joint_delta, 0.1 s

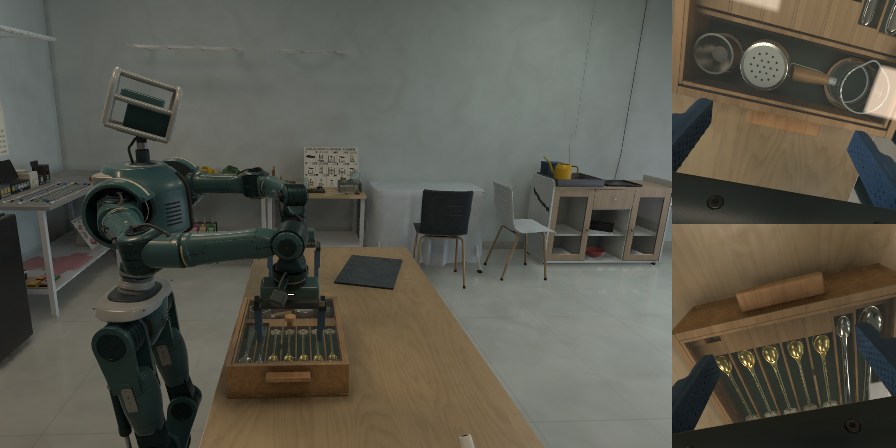R joints 87 61 -76 57 -90 100 -99, 508 -509 1111, -2 13 -99, -100 -9 1, 110. L joints 95 -18 -88 47 -84 86 -20, 484 -180 1118, 1 -14 -99, -100 -9 0, 110. Torso joints 503. Base. Camera 601 -1397 1577, -1 97 -25, 100 1 2

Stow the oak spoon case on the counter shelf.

R500500500500500500501500 L500499500498500500496500 B500500500
